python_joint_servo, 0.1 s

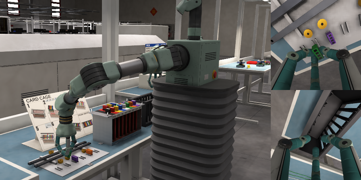R joints 108 63 -119 102 -111 89 -169, 466 -389 251, 1 1 -100, 100 -1 1, 30, tips 0 -23 147, 20 12 146, -20 11 147. L joints 72 70 -106 88 -115 67 -87, 415 495 64, 0 0 -100, -1 -100 0, 7, tips 0 17 147, 6 -7 144, -6 -7 145. Torso joints 449. Base. Camera -562 1376 627, 55 -81 -20, -83 -56 2
right.servo_j([1.885, 1.093, -2.082, 1.786, -1.935, 1.554, -2.946])
right.gripper.move(0.030)
right.move_thumb(0.000, -0.023, 0.147)
right.move_index(0.020, 0.012, 0.146)
right.move_middle(-0.020, 0.011, 0.147)
left.servo_j([1.256, 1.218, -1.848, 1.539, -2.000, 1.161, -1.526])
left.gripper.move(0.007)
left.move_thumb(0.000, 0.017, 0.147)
left.move_index(0.006, -0.007, 0.144)
left.move_middle(-0.006, -0.007, 0.145)
torso.move(0.449)
base.move(0.000, 0.000, 0.000)

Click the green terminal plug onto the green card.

right.servo_j([1.884, 1.093, -2.082, 1.784, -1.935, 1.552, -2.946])
right.move_index(0.019, 0.012, 0.146)
left.servo_j([1.357, 1.238, -1.847, 1.694, -2.080, 1.299, -1.441])
left.gripper.move(0.012)
left.move_thumb(0.000, -0.009, 0.132)
left.move_index(-0.010, 0.012, 0.129)
left.move_middle(0.013, 0.012, 0.127)
